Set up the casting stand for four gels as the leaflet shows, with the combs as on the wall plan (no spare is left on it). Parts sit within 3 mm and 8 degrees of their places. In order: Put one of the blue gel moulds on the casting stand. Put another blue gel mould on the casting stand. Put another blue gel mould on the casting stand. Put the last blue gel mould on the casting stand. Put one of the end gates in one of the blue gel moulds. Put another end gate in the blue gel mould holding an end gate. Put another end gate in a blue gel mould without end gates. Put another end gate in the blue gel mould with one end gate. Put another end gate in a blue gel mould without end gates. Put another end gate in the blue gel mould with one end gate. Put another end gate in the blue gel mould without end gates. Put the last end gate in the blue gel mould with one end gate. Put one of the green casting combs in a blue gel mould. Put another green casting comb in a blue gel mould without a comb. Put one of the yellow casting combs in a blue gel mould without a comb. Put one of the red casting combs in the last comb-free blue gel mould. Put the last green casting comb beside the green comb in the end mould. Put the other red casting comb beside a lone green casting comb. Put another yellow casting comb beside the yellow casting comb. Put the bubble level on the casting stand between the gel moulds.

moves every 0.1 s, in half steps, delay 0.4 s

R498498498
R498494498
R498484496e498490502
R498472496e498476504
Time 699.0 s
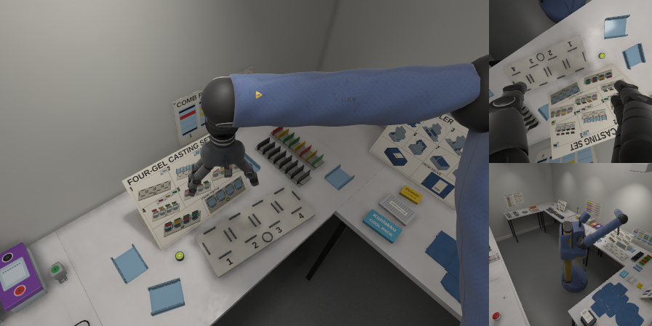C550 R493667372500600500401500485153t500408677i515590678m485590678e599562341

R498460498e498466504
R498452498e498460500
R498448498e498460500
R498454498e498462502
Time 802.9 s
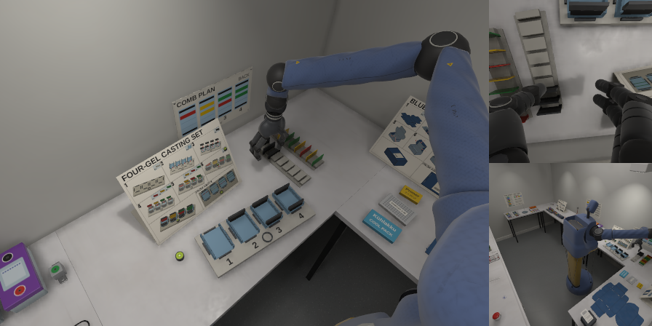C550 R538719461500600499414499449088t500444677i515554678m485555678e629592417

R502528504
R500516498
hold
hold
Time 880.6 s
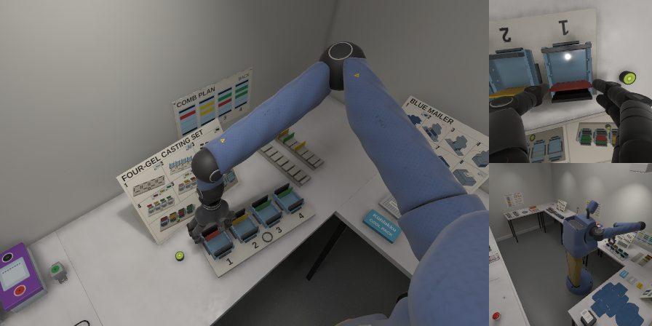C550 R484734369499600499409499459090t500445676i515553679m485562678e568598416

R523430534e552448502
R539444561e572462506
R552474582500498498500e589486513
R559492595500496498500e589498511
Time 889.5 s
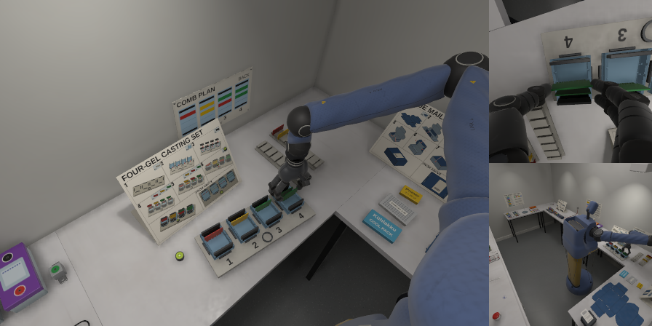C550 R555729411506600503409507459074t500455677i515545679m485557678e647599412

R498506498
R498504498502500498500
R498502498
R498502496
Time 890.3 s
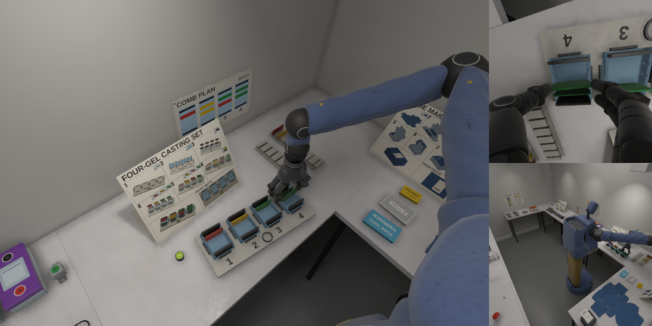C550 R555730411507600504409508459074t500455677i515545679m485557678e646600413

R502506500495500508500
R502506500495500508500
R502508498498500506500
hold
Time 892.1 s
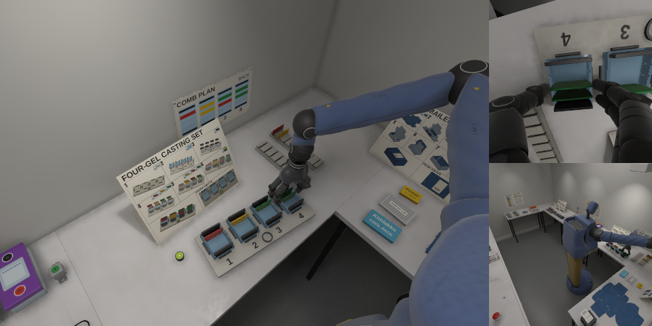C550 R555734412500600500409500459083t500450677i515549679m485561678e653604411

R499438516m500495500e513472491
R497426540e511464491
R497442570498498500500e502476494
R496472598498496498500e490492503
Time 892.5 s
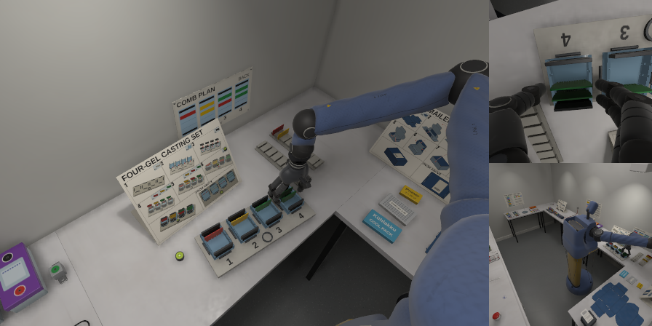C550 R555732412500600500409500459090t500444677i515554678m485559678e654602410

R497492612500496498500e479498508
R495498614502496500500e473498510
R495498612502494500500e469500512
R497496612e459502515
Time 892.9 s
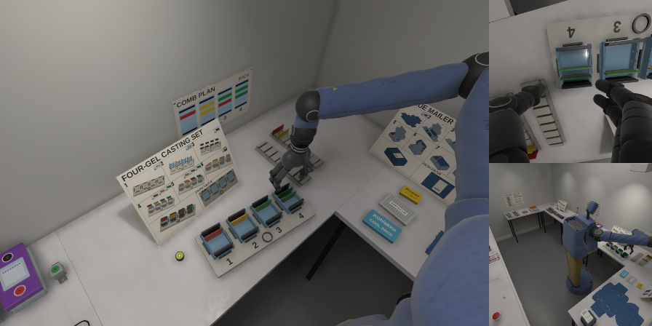C550 R555719424500600499409499458088t500444677i515554678m485555678e654596410

R497496612502496498500e453502516
R497498612504496500500e446504518
R495498614504496500500e442506518
R495498614504494500500e434510519
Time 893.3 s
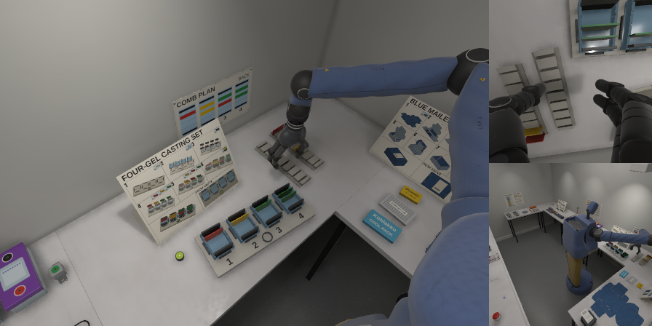C550 R554719450500600498411499454088t500444677i515554678m485555678e647595412

R497500614504494498500e422512520
R495498614504496498500e414516519
R495502610504496500500e408524519
R496508604504496500500e398534518
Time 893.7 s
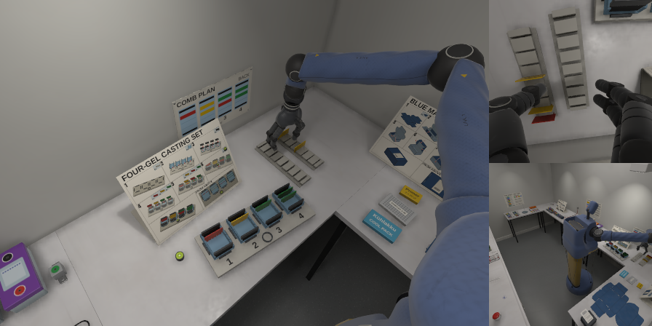C550 R553719479500600498413499451088t500444677i515554678m485555678e634596416

R498522582e405540515
R498536554504498498500e425548510
R500538528
R499532508
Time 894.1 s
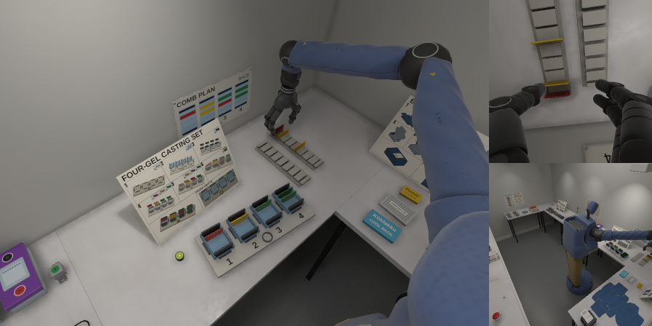C550 R552720504499600498415499448088t500444677i515554678m485555678e615599420

R500518498
Re492526501
hold
hold
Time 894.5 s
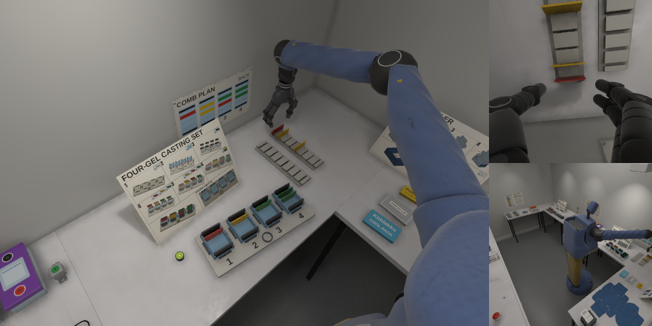C550 R552727513500600499415500447088t500444677i515554678m485555678e605606421

hold
hold
R500498496
R502498494
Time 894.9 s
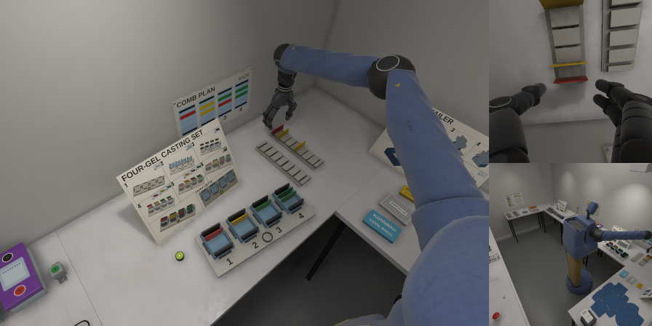C550 R552729513500600500415500447088t500444677i515554678m485555678e606608421

hold
hold
R500508498t500498500i500502500m500501500
R498522498t500497500i500503500m500502500
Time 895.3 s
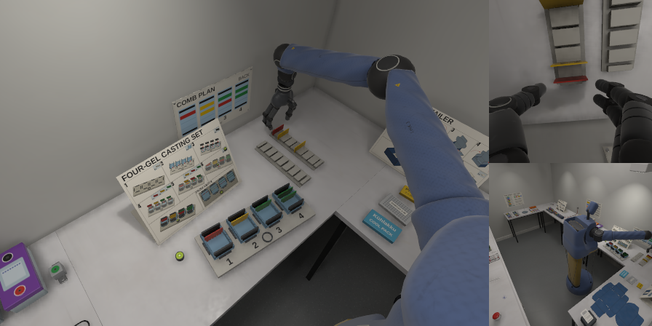C550 R552729512500600500415500447088t500444677i515554678m485555678e606608421

R498530496
R498528496
R500520496
R500512496
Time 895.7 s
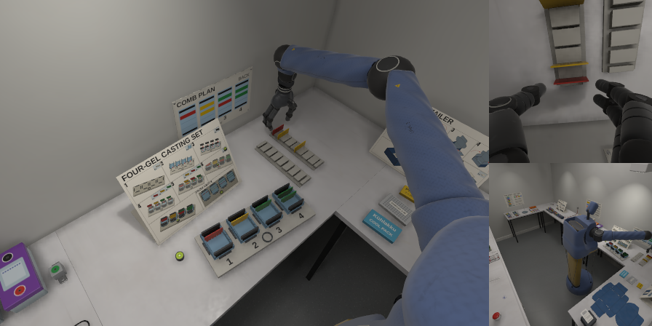C550 R552733513500600500415500447092t500442677i515556678m485556678e605610421

R500504496
hold
hold
hold
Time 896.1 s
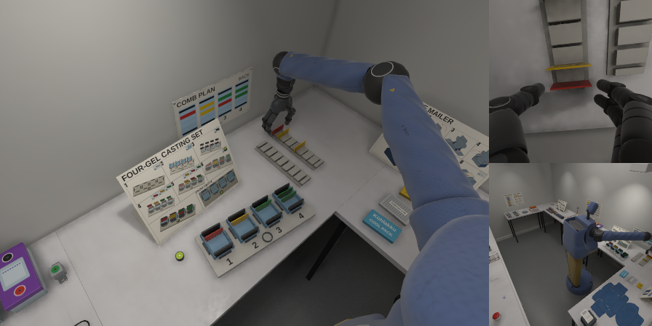C550 R552737513500600500415500447093t500441677i515557678m485557678e605613421

hold
R498494498
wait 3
Rt500513500i500487500
hold
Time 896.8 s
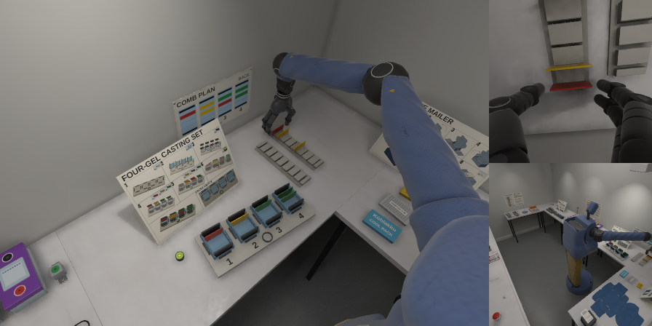C550 R552737513500600500415500447093t500441677i515557678m485557678e605613421

Ri500488500
Ri500490500
Rt500503500i500490500
Rt500505499i500489499
Rt500507498i500487498
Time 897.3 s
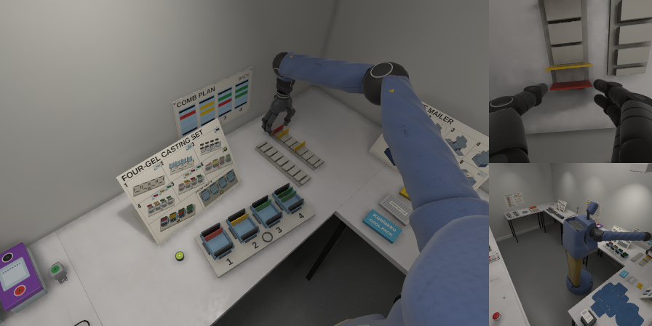C550 R552737513500600500415500447077t500452677i515546678m485557678e605613421

Rt500510498
Rt500511498i500487498
Rt500513498
hold
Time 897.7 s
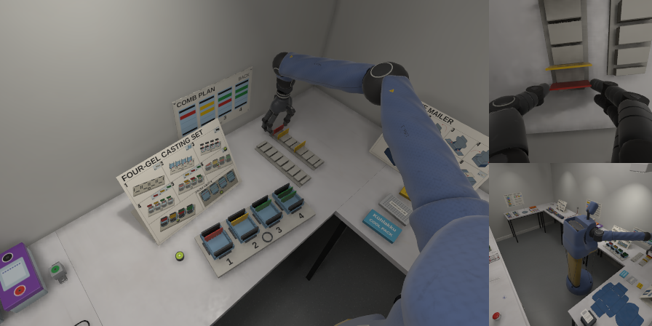C550 R552737513500600500415500447076t500452677i515544679m485557678e605613421

hold
R500474496
R500448496
R499418490
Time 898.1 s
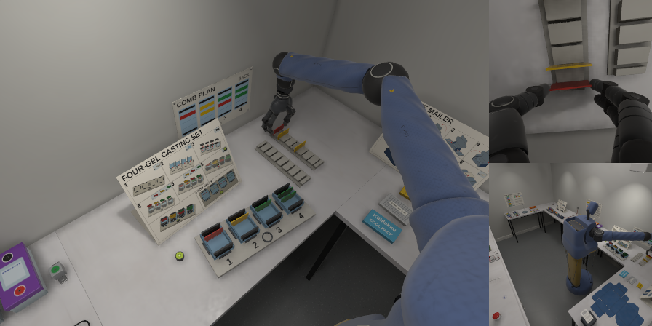C550 R552737513500600500415500447075t500453676i515544678m485557678e605613421

R496404476
R490416443500502498500
R485444409
R483472390498504498500
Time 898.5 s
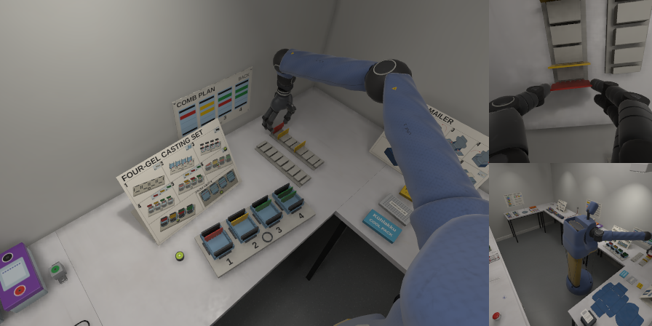C550 R552728512500600501415500447075t500454676i515545679m485557678e608608421

R481490384498504498500
R479498382498504498500
R477498382498504500500e537498493
R479498382498504500500e533496493
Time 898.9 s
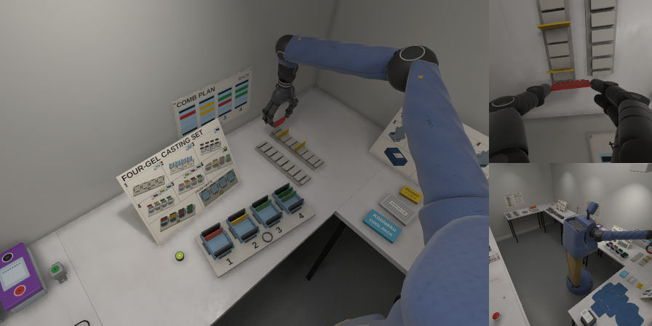C550 R549715495501600502414502449075t500454676i515545679m485557678e622598418

R479498380498504498500
R479498380498504498500
R479498380498504498500
R479498382498504498500e502490498
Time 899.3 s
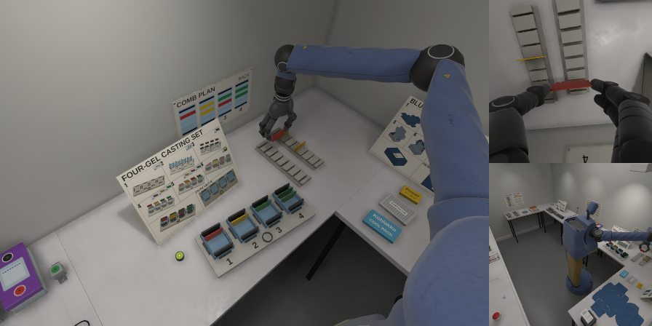C550 R545715473502600502413503451075t500454676i515545679m485557678e633596416

R477498380498504498500e488468497
R477498378498504498500e484474499
R479498380e486490501
R479500380498504500500
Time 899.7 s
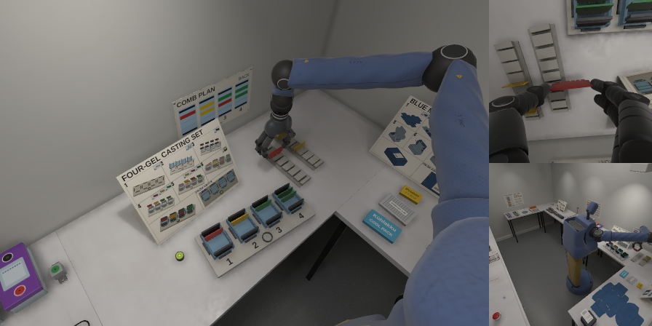C550 R540715444504600503411505454075t500454676i515545679m485557678e636595415

R479502382498504498500
R481510388498504498500
R480522398e461512511
R487540431e465518509
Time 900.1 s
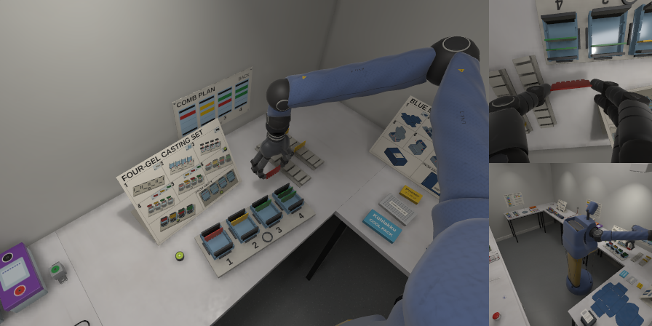C550 R536715418505600503410506457075t500454676i515545679m485557678e632590415

R495552463498502500500e475534508
R499548486e491536507
R500532496
R500514498
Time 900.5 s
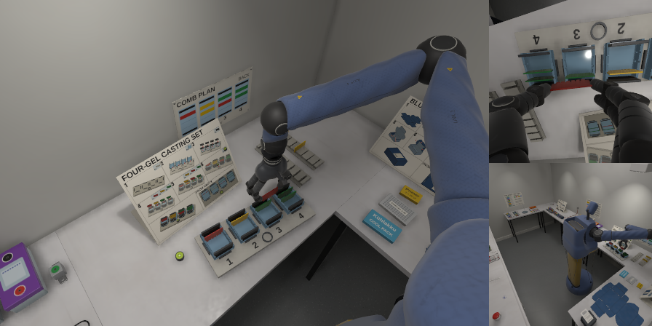C550 R532720397506600504409507458075t500454676i515545679m485557678e623592417

R500502496
hold
hold
hold
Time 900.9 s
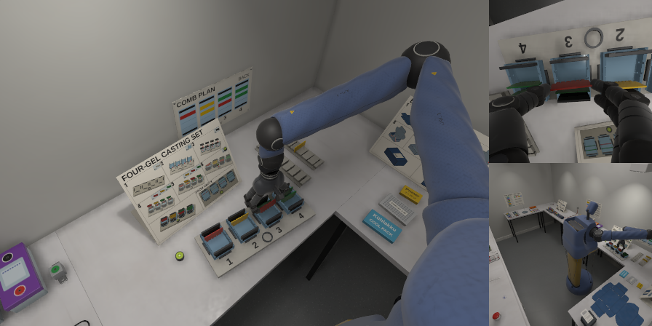C550 R532728396506600503409507459075t500454676i515545679m485557678e621597418

hold
hold
R500498498
hold
R498498498
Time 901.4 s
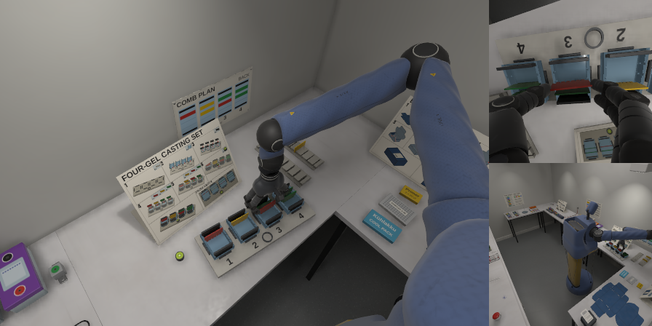C550 R532728396506600503409507459075t500454676i515545679m485557678e621597418

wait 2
R500498498
R500502498
R498504496502500502500
R498502496
R500502498
R500504498
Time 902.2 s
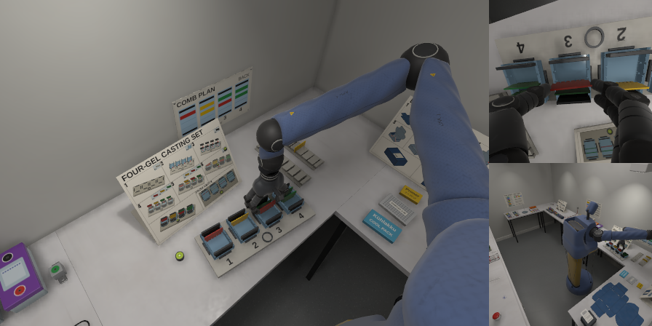C550 R532729396506600503409507459075t500454676i515545679m485557678e621598418

R498504496
R496502496
R496502496
R498502496498500502500
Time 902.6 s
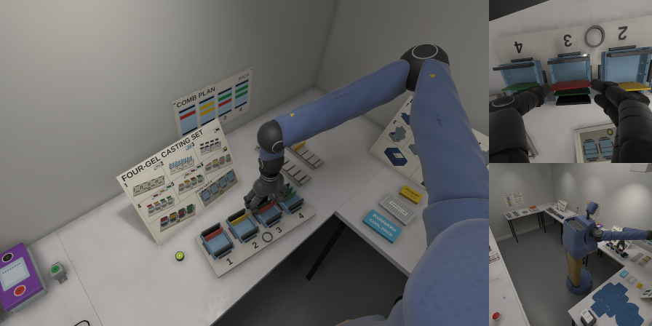C550 R532730396505600503409506459075t500454676i515545679m485557678e621599418

R500504498496500504500
R504506500495500508500
R504508500495500510500
R502508498
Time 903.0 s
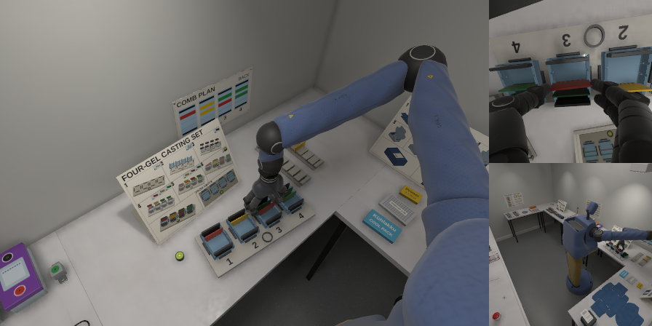C550 R532731396504600502409505459075t500454676i515545679m485557678e621600419

R500506498498500504500
hold
R500498498
hold
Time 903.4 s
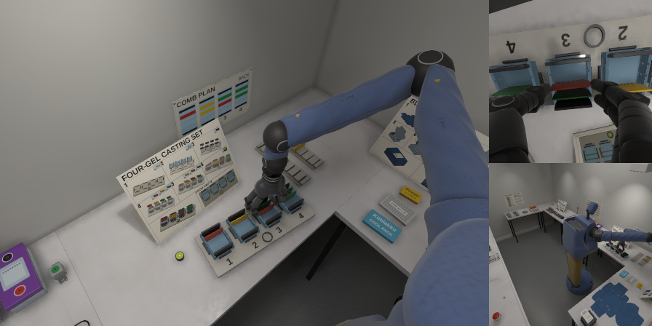C550 R532734396499600499409499459075t500454676i515545679m485557678e627603418

hold
Rt500500501i500496500
Rt500500501i500499500
Rt500499500i500501500m500501500
Rt500499499i500502500m500503500
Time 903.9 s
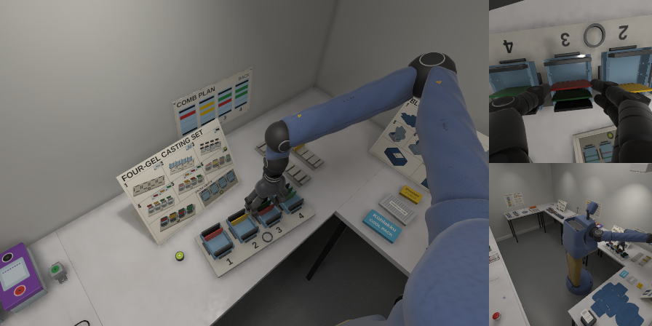C550 R532734396499600498409498459075t500454676i515545679m485557678e629603418

Rt500497499i500503500m500505500
Rt500493500i500508500m500506500
Rt500493501m500502500
Rm500498500
R500490498t500498500i500502499m500495499
R500470498m500494500
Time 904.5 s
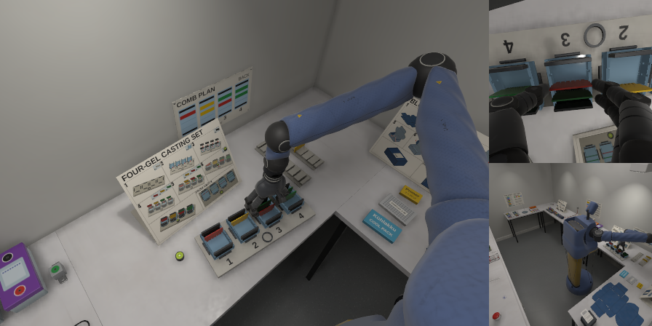C550 R532734396499600498409498459082t500450676i515548679m485560678e629603418

R504450504m500495500e517470491
R512432525
R524434550500498498500
R538460577500496498500
